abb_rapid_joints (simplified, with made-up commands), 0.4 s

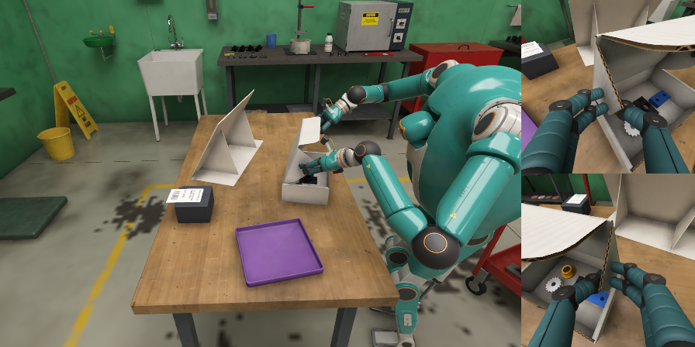R joints 44 56 -38 128 35 -63 134, 502 -122 967, 70 39 -59, 48 -88 -2, 0, tips 0 -7 145, 12 11 147, -12 8 145. L joints 32 49 -31 131 27 -62 126, 486 121 956, 75 -41 -52, -49 -87 -1, 2, tips 0 10 145, 12 -14 148, -12 -6 146. Torso joints 481. Base. Camera 414 1014 1495, 21 -81 -54, -97 -24 -2
T_ROB_R: MoveAbsJ [43.8,56.0,-38.0,128.0,35.0,-62.6,133.5], v10, fine, tool0;
T_ROB_R: g_MoveTo 0.0;
T_ROB_R: Set_thumb [0.0,-7.2,145.0];
T_ROB_R: Set_index [11.5,11.0,146.9];
T_ROB_R: Set_middle [-11.5,8.2,144.8];
T_ROB_L: MoveAbsJ [32.1,49.2,-30.7,131.3,26.6,-62.2,126.2], v10, fine, tool0;
T_ROB_L: g_MoveTo 2.4;
T_ROB_L: Set_thumb [0.0,9.7,144.9];
T_ROB_L: Set_index [11.5,-13.5,147.8];
T_ROB_L: Set_middle [-11.5,-6.0,146.4];
Set_torso [481.0];
Set_base [0.0,0.0,0.0];

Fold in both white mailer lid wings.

T_ROB_R: MoveAbsJ [35.4,55.3,-38.7,131.8,23.2,-57.1,136.5], v100, fine, tool0;
T_ROB_R: g_MoveTo 0.1;
T_ROB_R: Set_thumb [0.0,2.8,139.8];
T_ROB_R: Set_index [11.5,-1.9,142.4];
T_ROB_R: Set_middle [-11.5,5.1,143.6];
T_ROB_L: MoveAbsJ [26.9,48.8,-32.2,131.4,21.4,-55.9,126.2], v80, fine, tool0;
T_ROB_L: g_MoveTo 0.0;
T_ROB_L: Set_thumb [0.0,-1.0,139.6];
T_ROB_L: Set_index [11.5,2.7,141.9];
T_ROB_L: Set_middle [-11.5,1.7,143.1];
Set_base [-0.1,-0.1,0.0];
